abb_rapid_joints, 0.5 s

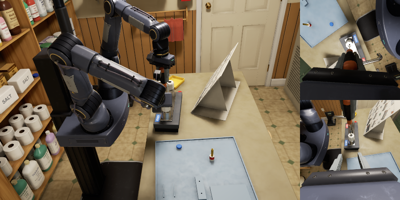R joints 22 10 1 98 23 83 63, 391 -250 284, -1 71 -71, 100 1 0, 48. L joints -54 34 -14 82 -7 78 101, 397 -58 292, 0 0 -100, -84 54 0, 29. Torso joints 575. Base. Camera 488 -1055 867, -13 81 -57, 99 10 -10
T_ROB_R: MoveAbsJ [22.3,10.1,0.7,97.9,22.9,82.6,63.0], vmax, fine, tool0;
T_ROB_R: g_MoveTo 48.4;
T_ROB_L: MoveAbsJ [-53.8,34.4,-14.5,81.9,-7.1,77.9,100.5], vmax, fine, tool0;
T_ROB_L: g_MoveTo 29.0;
Set_torso [574.7];
Set_base [0.0,0.0,0.0];

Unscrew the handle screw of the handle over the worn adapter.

T_ROB_R: MoveAbsJ [22.3,10.0,0.7,98.0,22.9,82.6,63.0], vmax, fine, tool0;
T_ROB_L: MoveAbsJ [-49.7,33.7,-8.1,81.2,-10.5,79.3,74.9], vmax, fine, tool0;
T_ROB_L: g_MoveTo 0.1;
Set_base [-0.1,0.0,0.0];
